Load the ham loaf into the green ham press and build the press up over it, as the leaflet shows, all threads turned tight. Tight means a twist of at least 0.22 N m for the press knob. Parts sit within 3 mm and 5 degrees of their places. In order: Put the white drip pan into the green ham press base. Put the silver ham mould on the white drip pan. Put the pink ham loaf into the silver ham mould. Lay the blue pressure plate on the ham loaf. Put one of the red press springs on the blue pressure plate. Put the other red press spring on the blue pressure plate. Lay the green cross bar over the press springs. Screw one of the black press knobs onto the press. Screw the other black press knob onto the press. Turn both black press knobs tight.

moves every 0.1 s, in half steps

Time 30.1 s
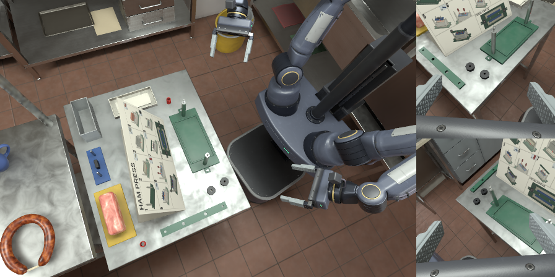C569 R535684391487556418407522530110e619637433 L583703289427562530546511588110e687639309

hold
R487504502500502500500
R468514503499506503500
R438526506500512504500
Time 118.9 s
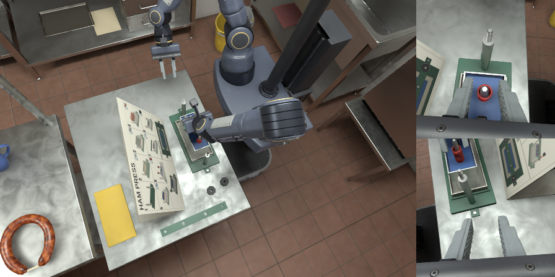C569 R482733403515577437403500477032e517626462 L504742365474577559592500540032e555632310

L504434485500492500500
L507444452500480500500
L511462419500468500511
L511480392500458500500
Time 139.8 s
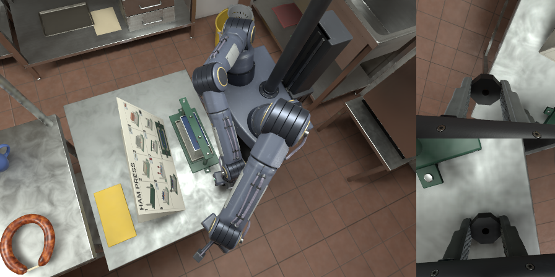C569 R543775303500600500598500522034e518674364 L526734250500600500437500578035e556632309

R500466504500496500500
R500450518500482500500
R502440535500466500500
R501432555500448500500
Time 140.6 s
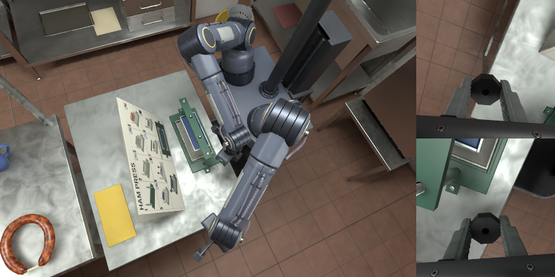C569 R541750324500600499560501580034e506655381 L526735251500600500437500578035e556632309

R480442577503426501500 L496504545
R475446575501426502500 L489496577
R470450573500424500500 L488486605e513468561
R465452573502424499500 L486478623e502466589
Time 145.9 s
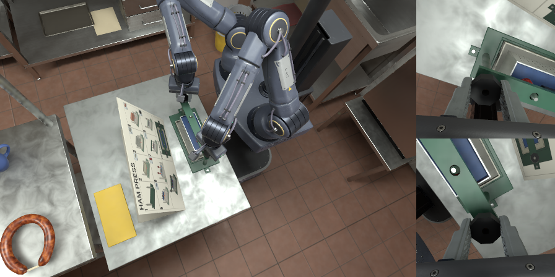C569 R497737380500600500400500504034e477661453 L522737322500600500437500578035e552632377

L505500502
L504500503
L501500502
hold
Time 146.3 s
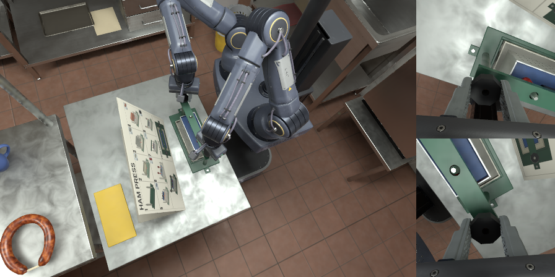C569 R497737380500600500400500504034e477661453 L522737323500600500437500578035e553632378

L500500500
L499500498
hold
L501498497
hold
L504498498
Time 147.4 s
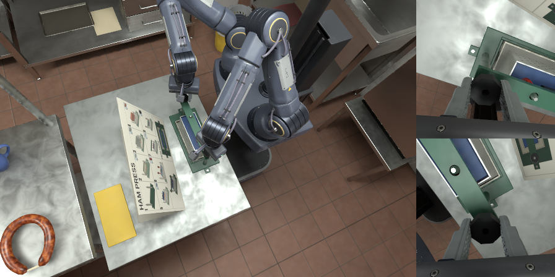C569 R498737380500600500400500504034e477661453 L522737323500600500437500578035e552632378

R502510499 L502510499
R502510499 L504510498
R502508499 L504506498
hold
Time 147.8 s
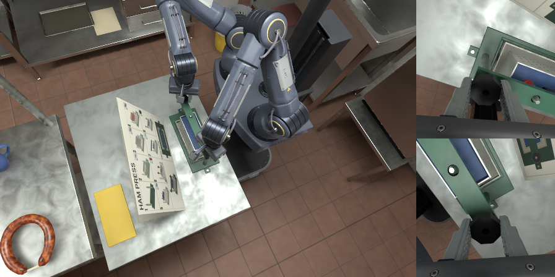C569 R497739380500600500400500504034e476662453 L522739323500600500437500578035e551632377

R504498498 L502498499
hold
hold
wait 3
R504500498500546500500 L502500499500550500500
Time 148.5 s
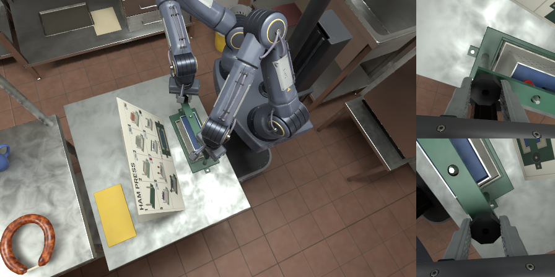C569 R497739380500600500400500504034e477662453 L522739323500600500437500578035e551632377

R502500499500594500500 L502500499500598500500
R502500499500614500500e520464495 L502500499500620500500
R502500499500614500500 L502500499500620500500
R502500499500616500500 L504500498500620500500
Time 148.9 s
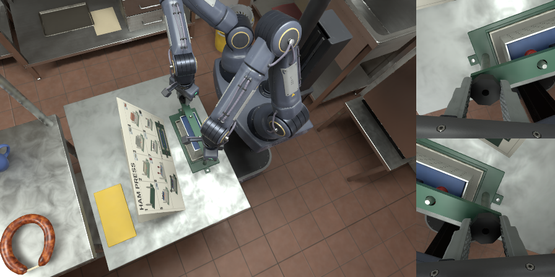C569 R497739380500600500431500572034e481654452 L522739323500600500514500599035e557625365

R502500499500614500500e522468491 L504500498500618500500
R502500499500614500500 L504500498500618500500
R504500498500614500500 L504500498500618500500
R504500498500616500500e522470487 L504500498500620500500
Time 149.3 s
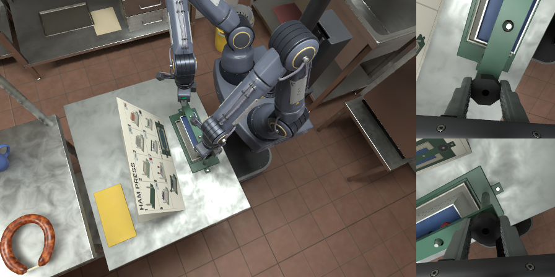C569 R497739380500600500509500600034e486646450 L522739323500600500586500552035e563620351

R504498498500612500500 L504498498500618500500
R504498498500616500500 L502498499500620500500
R504498498500618500500 L502498499500622500500
R504498498500614500500e522478487 L501498497500620500500
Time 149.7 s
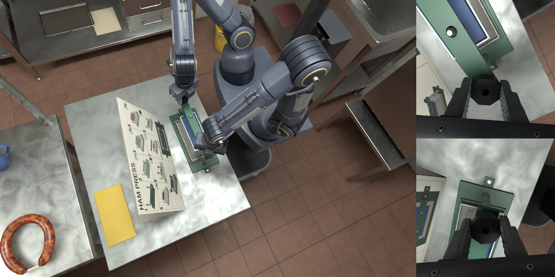C569 R497739381500600500581500559034e492640447 L522739323500600500594500467035e568619340

R504498498500616500500 L501498497500622500500
R504498498500614500500 L501498497500616500500
R504498498500614500500 L501498497500618500500
R504498498500616500500 L501498497500620500500
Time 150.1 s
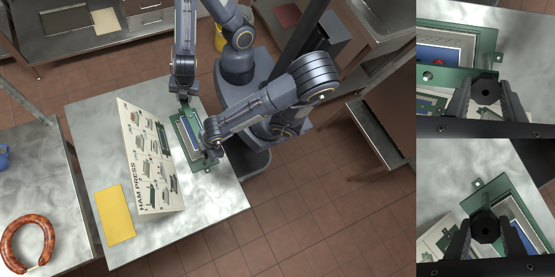C569 R498739381500600500597500477034e497635444 L522739323500600500532500405035e571619330

R504498498500614500500e520484486 L501498497500618500500
R504498498500614500500 L501498497500620500500
R503498496500616500500 L502498499500622500500
R503498496500614500500 L502498499500618500500
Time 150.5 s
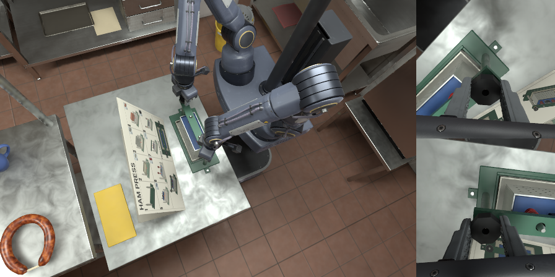C569 R498739381500600500548500412034e502631440 L522739323500600500447500415035e573620323

R503498496498616501500 L502498499500620500500
R501498497500616500500e517488485 L502498499500620500500
R501498497500616500500 L502498499500622500500
R502498499498614501500 L502498499500618500500
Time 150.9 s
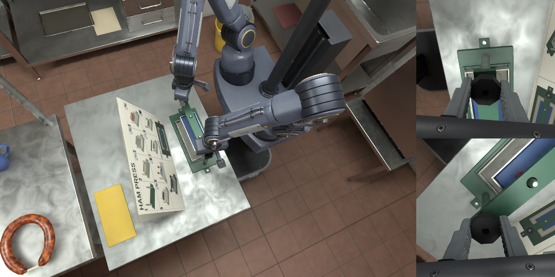C569 R498739380500600500464500407034e507628437 L522739323500600500401500488035e574621318

R502498499498614501500 L502498499500620500500e501504488
R502498499500614500500 L502498499500620500500
R502498499500614500500 L502498499500618500500
R502498499501614502500 L502498499500618500500
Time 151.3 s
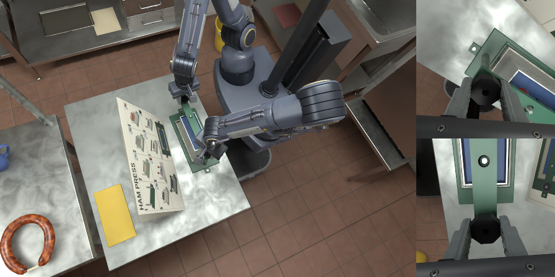C569 R498739380500600500406500465034e512625433 L522739323500600500428500569035e574623315

R502500499500608500511e531486473 L502498499500614500511
R502498499500566500500 L502498499500568500500
L502498499500524500500
hold
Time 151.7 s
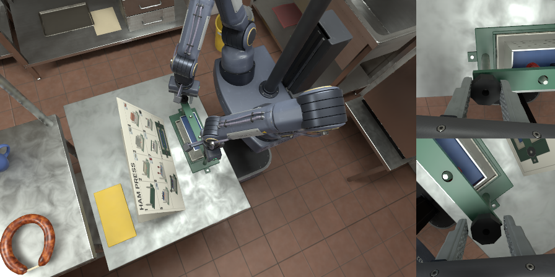C569 R497739380500600500401500517045e516623430 L522739323500600500475500597038e574623313

hold
hold
R503500501500492500500 L504500503500492500500
R503500501500450500500 L504500503500450500500
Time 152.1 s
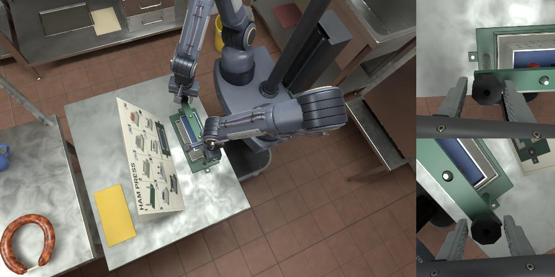C569 R498739380500600500401500514045e516623430 L522739322500600500472500596046e574623313

R501500502500406500500 L503500501500404500500
R502498504500382500500 L501498502500382500500
R501498502500380500500 L501498502500380500500
R503498501500378500500 L503498501500378500500
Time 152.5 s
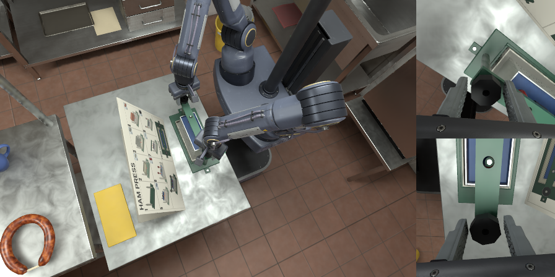C569 R498739380500600500420500440045e512625433 L522739323500600501412500548046e574622316

R503500501500382500500 L503500501500382500500
R503500501500380500500 L503500501499382498500e491494527
R501500502500380500500 L503500501499380498500
R502498504500380500500 L501498502500380500500
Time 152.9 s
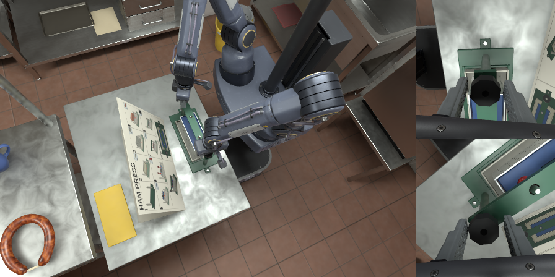C569 R498739380500600500497500400045e508627436 L522739322500600500408500462046e573621321

R501498502500380500500e472516521 L501498502500380500500
R501500502500382500500 L503498501500380500500
R501500502500380500500 L501500502500380500500
R503498501500380500500 L503500501500382500500
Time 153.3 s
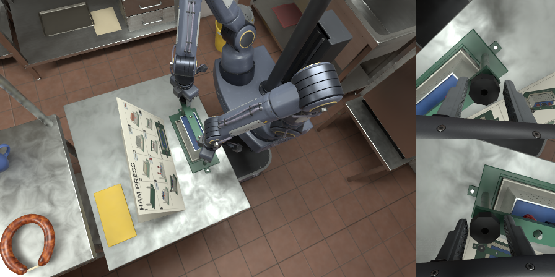C569 R498739380500600500577500436045e502631440 L522739323500600500473500404046e572620325

R501498502500382500500 L503498501499380498500
R500500500500378500500e471524517 L501498502500378500500e488496538
R500500500500380500500 L501498502500382500500
R503498501500380500500 L503500501500380500500
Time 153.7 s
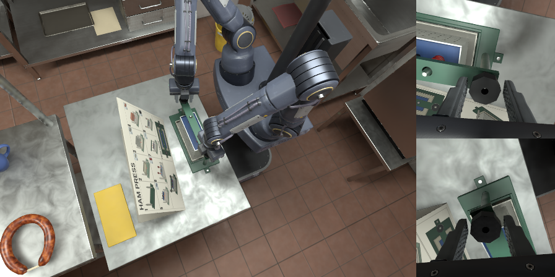C569 R497739380500600500598500520045e497635444 L522739323500600500558500419046e570619333

R503498501500382500500 L503500501500380500500
R503500501500380500500e470530515 L503500501500380500500
R500500500500376500500 L501498502500378500500
R500500500501378502500 L501498502500378500500
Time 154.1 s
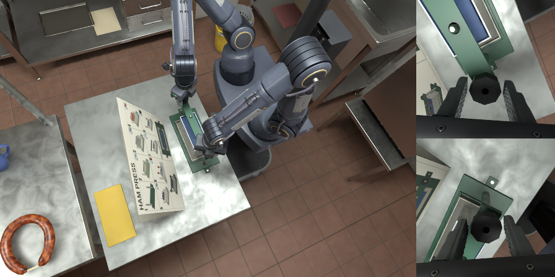C569 R497739380500600500546500589045e491641447 L522739323500600500600500495046e566619342

R502498499500380500500 L503498501500380500500
R503498501500380500500e470536515 L502500499500382500500e474512564
R503500501498380501500 L502500499500382500500
R503500501500382500500 L501498502500382500500
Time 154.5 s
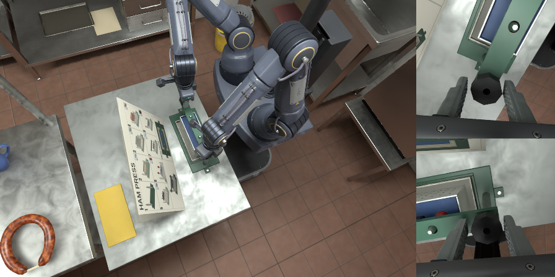C569 R497739380500600500459500591045e485648450 L522739323500600500566500575046e561621355

R502498499500382500500 L503498501500382500500
R502498499500382500500e473540509 L502500499500382500500
R503500501500388500500 L502500499500388500500
R503500501500430500500 L503500501500432500500
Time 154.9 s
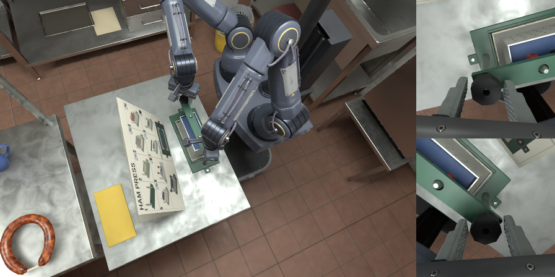C569 R497739380500600500404500528045e480656452 L522739323500600500485500599046e555627369

R503500501500474500500 L503500501500476500500
R504498498
hold
R502498499500500500483 L502498499500502500483
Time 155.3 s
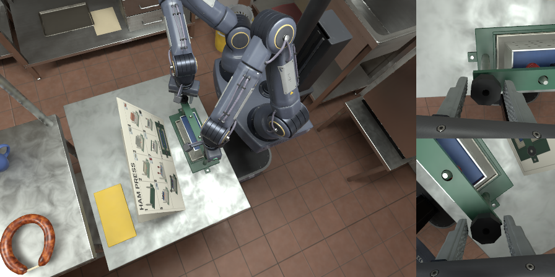C569 R498739380500600500401500516045e479657452 L522739323500600500474500597046e554628371

hold
hold
hold
hold
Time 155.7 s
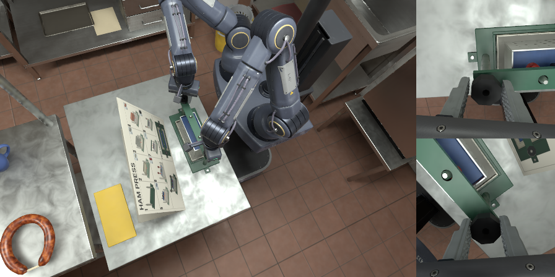C569 R497739380500600500401500516035e479657452 L522739323500600501475499597035e554628371

hold
R502500499500510500493 L504500498500508500500
R503500501500550500504 L504500500500550500494
R503500501501594502500e517472494 L504500500500594500500
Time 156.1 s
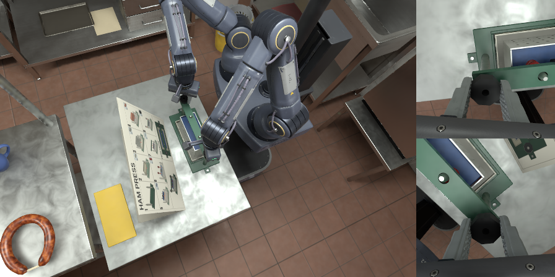C569 R497739380500600500405500531035e480655452 L522739323500600500489500599035e555626368

R503500501501618502500 L504500500500616500500
R504500500500622500500 L504500498500620500500
R504500500500618500500 L504500498500620500500
R504500500500620500500e523468488 L504500498500622500500
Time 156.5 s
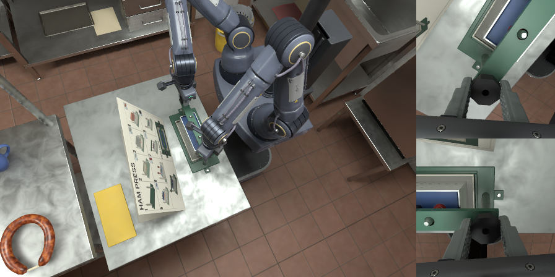C569 R497739380500600500463500593035e486647450 L522739323500600500570500572035e562621355

R504500500500622500500 L504500498500620500500
R504500500500620500500 L503500496500620500500
R505500497500618500500 L503500496500618500500
R505500497500620500500e523476484 L503500496501618502500
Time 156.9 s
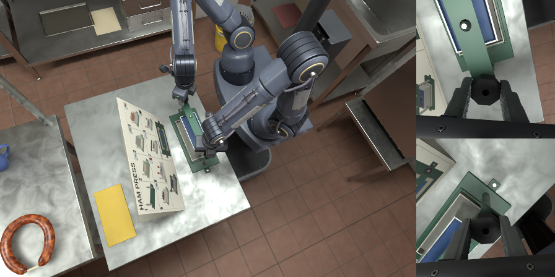C569 R497739381500600500549500587035e491640447 L522739323500600500600500491035e566619342

R505500497500622500500 L501500497501622502500
R505500497500622500500 L501500497500622500500
R504500496500622500500 L501500497500622500500
R503500496500622500500 L501500497500620500500
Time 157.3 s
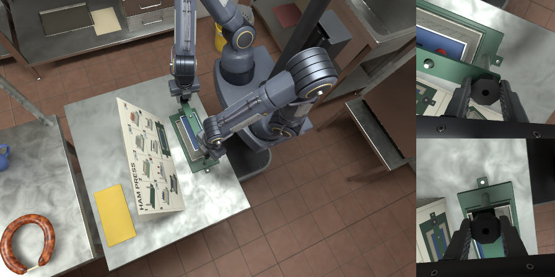C569 R497739381500600501599500515035e497635443 L522739323500600500554500416035e570619332

R503500496498620501500e521482485 L499500498500620500500
R503500496498620501500 L499500498500622500500
R503500496498620501500 L499500498500620500500
R503500496498620501500 L500500500500618500500
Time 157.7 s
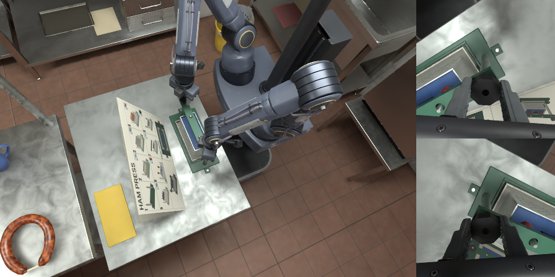C569 R498739381500600500573500432034e502630440 L522739323500600500468500405035e572620325

R501500497500620500500 L500500500500618500500
R501500497500620500500 L500500500500620500500
R501500497498620501500e519488484 L500500500500620500500
R501500497500620500500 L501500502500620500500
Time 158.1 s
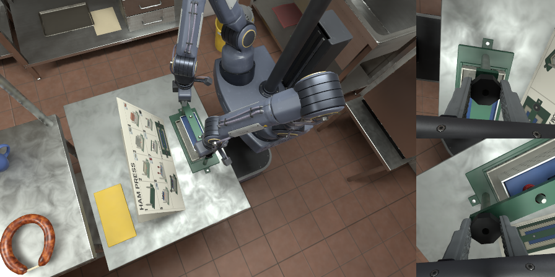C569 R498739380500600500493500400034e507627437 L522739323500600500406500465035e573621319

R501500497500622500500 L501500502500622500500
R502500499499620503500 L503500501500620500500e503506487
R500500500501622502500 L503500501500622500500
R500500500500622500500 L503500501500622500500
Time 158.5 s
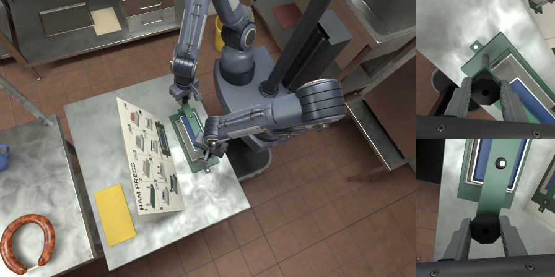C569 R498739380500600500417500444034e512625432 L522739323500600500415500552035e574622316

R502500499500620500500 L503500501500620500500
R503500501501614502511 L503500501500614500511
R503500501501572502500 L504500500500572500500
R503500501500524500500 L504500500500524500500
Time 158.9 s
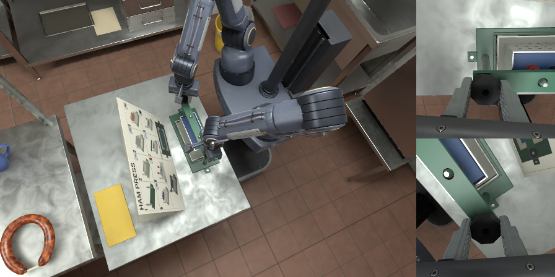C569 R497739380500600500401500515034e517623429 L522739323500600500473500596038e575624312

L503500501500504500500
hold
hold
R501498502500492500500 L501498502500490500500
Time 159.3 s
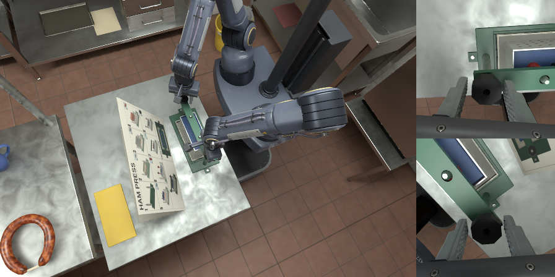C569 R498740380500600500401500516045e517623429 L522740323500600500475500597046e575624312

R501498502500450500500 L501498502500450500500
R501500502500406500500 L503498501500406500500
R501500502500386500500 L501500502500384500500
R503500501500378500500 L501500502500378500500
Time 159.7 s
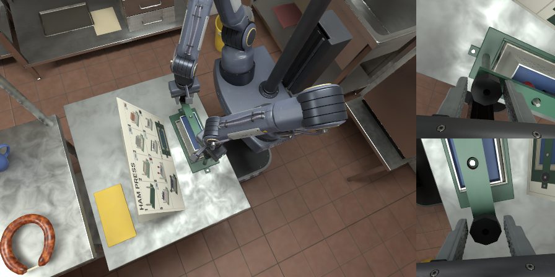C569 R498740380500600500408500460045e514624431 L522740323500600500426500567046e574623314

R503498501500378500500 L501498502500378500500e492492524
R501498502500378500500 L503498501500378500500
R501500502500378500500 L503500501500378500500
R503500501500378500500 L503500501499380498500
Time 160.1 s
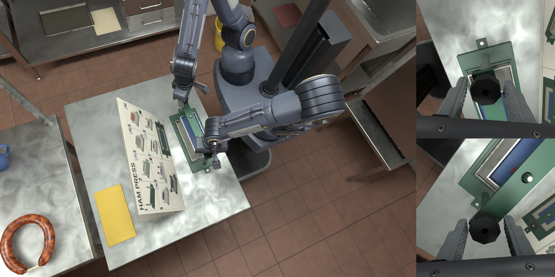C569 R498740380500600500474500403045e510626434 L522740323500600500401500484046e573621319

R503500501500378500500 L501498502499378498500
R501498502500382500500 L501498502500382500500
R501498502500380500500 L501500502500380500500
R500500500500380500500 L503500501500378500500
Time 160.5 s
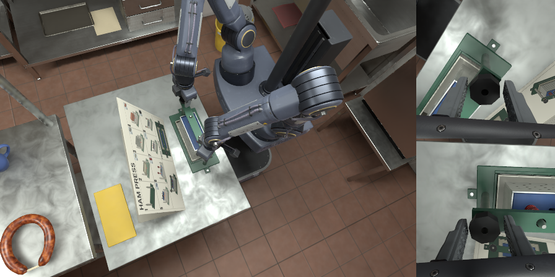C569 R498739380500600500560500420045e505628438 L522740323500600500451500413046e572620323

R503500501500378500500e469522518 L503498501500378500500e492494533
R503498501500380500500 L503498501500382500500
R501498502500380500500 L501498502500380500500
R500500500500380500500 L500500500500378500500
